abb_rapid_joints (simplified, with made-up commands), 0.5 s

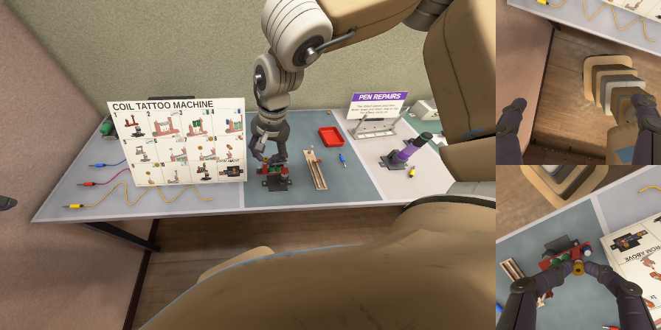R joints 121 25 -111 118 -70 20 137, 341 -188 984, 0 0 -100, 72 69 0, 10, tips 0 -14 146, 0 13 146. L joints 163 38 -124 118 -82 54 -113, 283 298 1166, 0 0 -100, 0 -100 0, 126, tips 0 75 146, 0 -74 147. Torso joints 497. Base. Camera 88 -28 1357, 55 -23 -81, -38 -92 0
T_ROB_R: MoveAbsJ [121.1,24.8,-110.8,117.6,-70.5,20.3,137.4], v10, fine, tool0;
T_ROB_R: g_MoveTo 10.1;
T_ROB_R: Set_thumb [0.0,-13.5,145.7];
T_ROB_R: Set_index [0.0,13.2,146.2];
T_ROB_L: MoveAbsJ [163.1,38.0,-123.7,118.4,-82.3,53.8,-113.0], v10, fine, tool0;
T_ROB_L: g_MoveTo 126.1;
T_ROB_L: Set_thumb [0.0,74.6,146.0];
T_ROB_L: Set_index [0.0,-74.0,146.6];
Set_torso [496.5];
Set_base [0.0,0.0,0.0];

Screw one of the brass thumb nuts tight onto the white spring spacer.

T_ROB_R: MoveAbsJ [121.3,24.4,-111.3,117.2,-70.3,20.2,172.8], v10, fine, tool0;
T_ROB_R: g_MoveTo 0.0;
T_ROB_R: Set_thumb [0.0,-1.8,140.9];
T_ROB_R: Set_index [0.0,-2.9,139.2];
T_ROB_L: MoveAbsJ [163.0,38.1,-123.6,118.5,-82.2,53.8,-112.9], v10, fine, tool0;
Set_base [0.0,0.1,0.0];
